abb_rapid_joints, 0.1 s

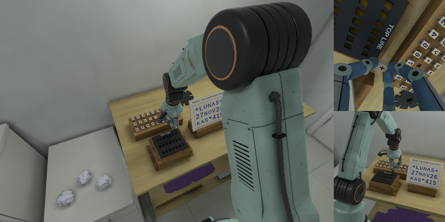R joints 4 22 108 2 35 -7, 479 -35 121, 11 0 -99, 99 1 11, 12, tips 0 -30 146, 6 2 147, -6 2 147. Torso joints 275. Base. Camera 46 177 705, 63 -28 -73, -41 -91 0
MoveAbsJ [4.3,22.4,108.3,2.0,35.2,-6.5], vmax, fine, tool0;
g_MoveTo 11.9;
Set_thumb [0.0,-29.8,146.0];
Set_index [5.7,1.9,146.8];
Set_middle [-5.8,1.9,146.8];
Set_torso [275.0];
Set_base [0.0,0.0,0.0];

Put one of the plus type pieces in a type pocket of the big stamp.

MoveAbsJ [5.0,19.6,113.6,2.3,33.0,-7.5], vmax, fine, tool0;
g_MoveTo 9.8;
Set_thumb [0.0,-22.2,143.5];
Set_index [-7.0,-4.5,139.0];
Set_middle [7.0,-4.4,139.0];
Set_base [-0.1,0.0,0.0];
